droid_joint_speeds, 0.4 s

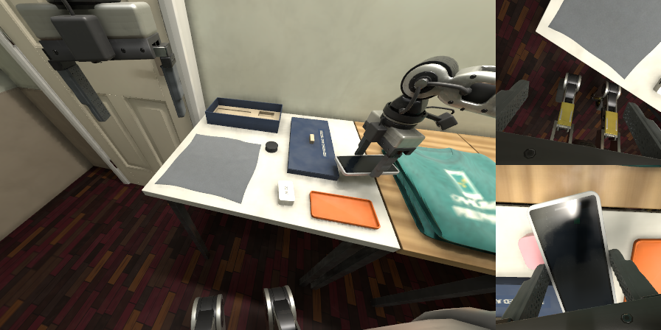R joints 105 74 -105 108 -86 89 -52, 398 -361 68, -1 0 -100, -100 7 1, 70. L joints 129 37 -100 103 124 -97 65, 381 133 253, 0 0 -100, 0 -100 0, 110. Torso joints 286. Base. Head -6 46. Camera 120 -9 381, 69 -7 -72, -11 -99 0

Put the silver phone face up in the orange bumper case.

[-0.01, -0.07, -0.01, 0.12, -0.01, -0.06, 0.70, 0.46, 0.00, 0.00, 0.00, 0.00, 0.00, 0.00, 0.00, 0.00, 0.000, 0.000, 0.000, 0.000, 0.00, 0.00]
